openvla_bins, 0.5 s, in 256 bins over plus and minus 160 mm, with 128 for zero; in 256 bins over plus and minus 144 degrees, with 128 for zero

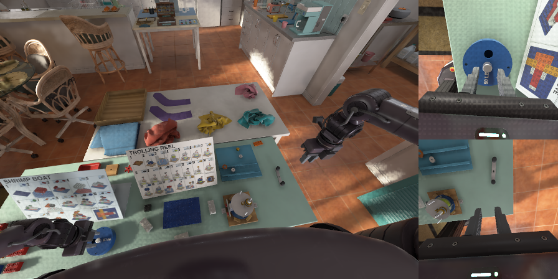R 399 82 608, -1 60 80, 99 -9 8, 24. L -500 435 647, 0 61 79, -9 -79 60, 34. Base. Camera 852, 0 -61 -79

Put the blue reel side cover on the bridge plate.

128 128 128 128 128 128 56 127 141 142 128 128 128 78 128 128 128
